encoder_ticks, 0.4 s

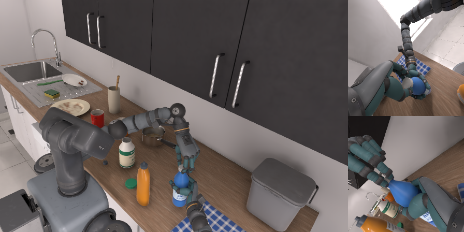R joints 87 69 -113 113 -129 -25 -66, 441 -73 141, -8 100 -2, 100 8 0, 24, tips 16 21 123, 21 65 124, 5 56 125, -12 61 121, -27 74 109. L joints 102 0 -67 50 115 -92 -49, 442 -99 225, 0 0 -100, 30 95 0, 25, tips 16 -26 124, 25 -65 126, 6 -66 125, -10 -41 58, -22 -41 52. Torso joints 708. Camera -140 -519 872, 66 56 -51, 68 -73 9
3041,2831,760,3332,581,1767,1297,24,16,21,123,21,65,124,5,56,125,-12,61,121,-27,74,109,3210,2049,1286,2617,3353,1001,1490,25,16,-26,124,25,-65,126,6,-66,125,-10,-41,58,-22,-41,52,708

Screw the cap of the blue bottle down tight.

3044,2831,758,3332,578,1768,1301,32,15,16,123,21,73,124,5,64,125,-12,69,121,-27,81,109,3210,2048,1286,2617,3353,1000,1489,10,19,-59,112,22,-47,120,5,-52,119,-10,-42,56,-21,-41,51,708
